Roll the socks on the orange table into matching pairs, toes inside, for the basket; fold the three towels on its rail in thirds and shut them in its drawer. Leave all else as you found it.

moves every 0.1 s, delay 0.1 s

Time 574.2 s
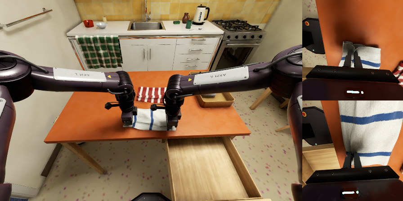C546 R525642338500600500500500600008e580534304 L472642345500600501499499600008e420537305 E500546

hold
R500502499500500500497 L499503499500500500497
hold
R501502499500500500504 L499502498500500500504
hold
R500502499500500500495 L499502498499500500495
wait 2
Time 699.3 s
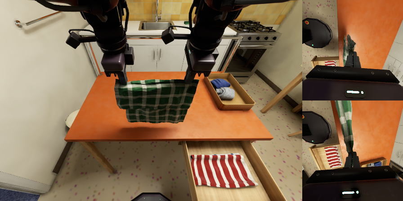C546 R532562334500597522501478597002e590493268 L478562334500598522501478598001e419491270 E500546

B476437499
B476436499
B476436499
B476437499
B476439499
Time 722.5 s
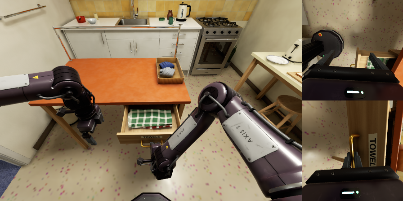C546 R502672328479562576498422563010e550561310 L440624321500600500500500600110e385535278 E500546

R500499532
R500499533
R500499533
R500499534
R499499534
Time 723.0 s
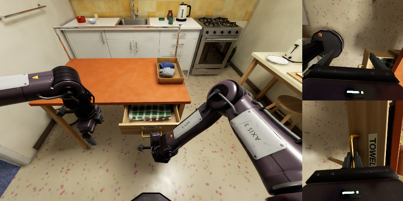C546 R501672344479562576498422563010e557560310 L440624321500600500500500600110e385535277 E500546

R499499533
R499499532
R499499531 L500500499
R500499529
R500499527
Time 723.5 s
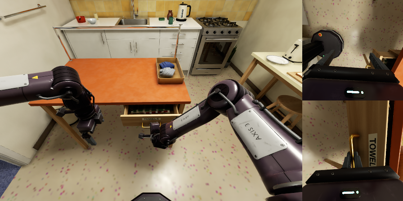C546 R501672359479562576498422563010e557560310 L439624321500600500500500600110e385535277 E500546

R499499526
R499499524
R499499520
R500499517
R500499515
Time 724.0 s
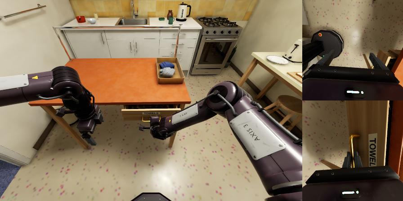C546 R501672370479562576498422563010e557561310 L439624321500600500500500600110e385535277 E500546

R500499513
R500499511
R500499510
R500499510
R500499509
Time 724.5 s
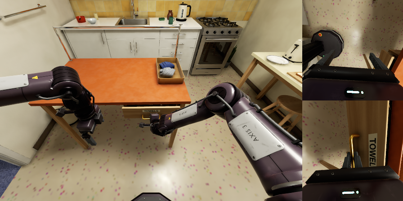C546 R501672375479562576498422563010e557562310 L440624321500600500500500600110e385535277 E500546

R500499507
hold
R500499504
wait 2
R500499505
R500499507
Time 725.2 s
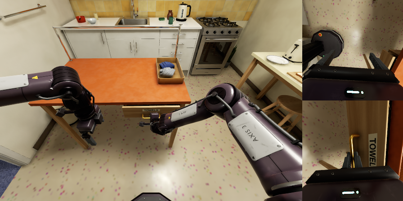C546 R501672376479562576498422563010e556563310 L440624321500600500500500600110e385535277 E500546

R500499509e502508499
R500499509e504510499
R500499508e503510499
R500499508e504507498
R500499509e503508498
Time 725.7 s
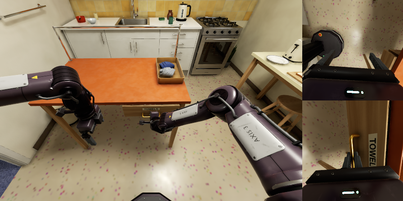C546 R501672379479562576498422563010e558565310 L439624321500600500500500600110e385535277 E500546

R500499509e503508498
R500498508e502508499
R500498508e501508499
R500498508e503508498
R500498507e503509498
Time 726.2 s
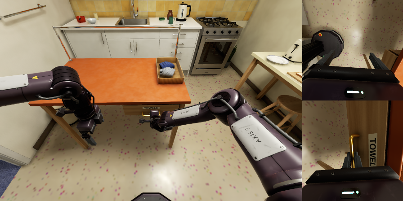C546 R501672381480562576498422563010e560567309 L439624321500600500500500600110e385535277 E500546

R500498507e502508498
R500498507e502508498
R500498506e500508499
R500498506e502507498
R500498506e501508498
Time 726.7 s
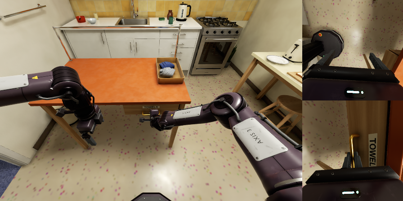C546 R501672383480562576498422563010e563570308 L439624321500600500500500600110e385535277 E500546

R500498507e500508498
R500498507e500508498
R500498507e500508498
R500498508e500508498
R500498510e500508498
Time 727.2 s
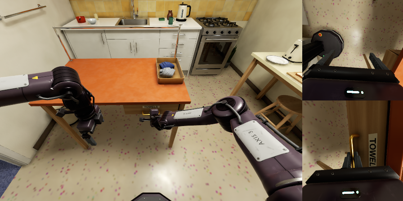C546 R501672384480562576498422563010e564573308 L439625321500600500500500600110e385535277 E500546

R500498511e499508498
R500499500501500500500e498500500
hold
hold
hold
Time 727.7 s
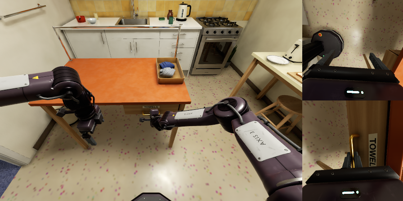C546 R501672383480562576498422563010e566574306 L440625321500600500500500600110e385535277 E500546

hold
hold
R499499501501500501510
R499499501501500501503
R500499500500501501515
hold
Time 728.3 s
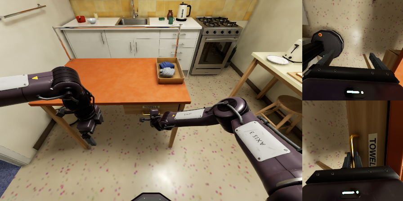C546 R501672384479562576498422563010e566574307 L439625321500600500500500600110e385535277 E500546

R500500499500500500500
hold
hold
hold
hold
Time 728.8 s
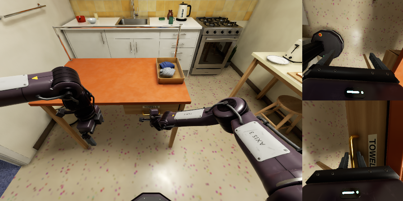C546 R500672384480562576499422563025e566574307 L440625321500600500500500600110e385535277 E500546

hold
R501498498
R502496496
R503493493501500500503e508501499
R504491489e515504497
R505489486e517501497
